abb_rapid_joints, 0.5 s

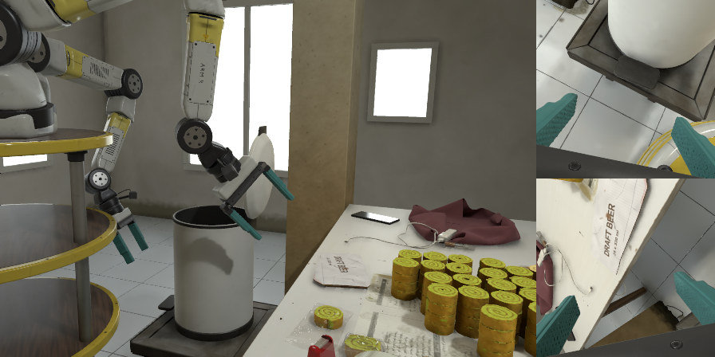R joints 15 57 -6 126 -8 -50 76, 610 -266 720, 70 -6 -72, -72 -7 -69, 110. L joints 43 87 -3 121 -32 -48 -49, 373 232 494, 41 -23 -88, -50 -87 0, 110. Camera 191 -1103 965, 43 89 -17, 90 -43 2
T_ROB_R: MoveAbsJ [14.5,57.4,-5.8,126.4,-8.3,-50.0,76.0], vmax, fine, tool0;
T_ROB_R: g_MoveTo 109.8;
T_ROB_L: MoveAbsJ [42.8,86.9,-2.9,120.7,-31.8,-47.5,-48.7], vmax, fine, tool0;
T_ROB_L: g_MoveTo 109.8;

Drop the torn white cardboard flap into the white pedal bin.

T_ROB_R: MoveAbsJ [21.4,76.7,-3.2,109.8,-6.1,-65.1,81.9], vmax, fine, tool0;
